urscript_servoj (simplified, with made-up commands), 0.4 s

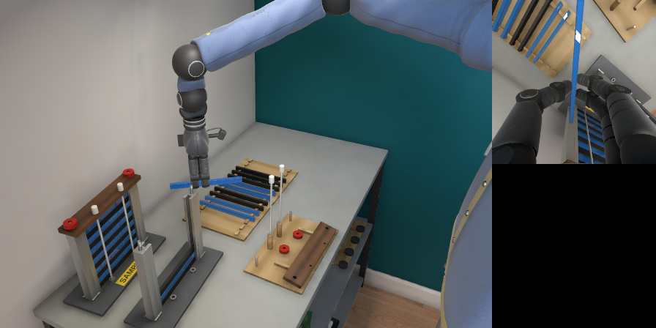R joints 97 33 -114 88 -70 5 17, 848 -225 215, 1 -1 -100, -62 79 -2, 3, tips 0 -13 176, 15 12 177, -15 12 177. Torso joints 869. Base. Camera 217 637 907, 41 -75 -52, -88 -47 -2
servoj([1.6872, 0.5745, -1.9816, 1.5414, -1.2299, 0.0841, 0.2973])
rq_move(250)
set_thumb([0.000, -0.013, 0.176])
set_index([0.015, 0.012, 0.177])
set_middle([-0.015, 0.012, 0.177])
set_torso([0.869])
set_base([0.000, 0.000, 0.0000])

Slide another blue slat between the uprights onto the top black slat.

servoj([1.7975, 0.4825, -1.9800, 1.5950, -1.2675, 0.1840, -0.0310])
rq_move(255)
set_thumb([0.000, 0.003, 0.169])
set_index([0.015, 0.001, 0.173])
set_middle([-0.015, -0.001, 0.172])
set_torso([0.864])
set_base([0.000, 0.000, 0.0004])
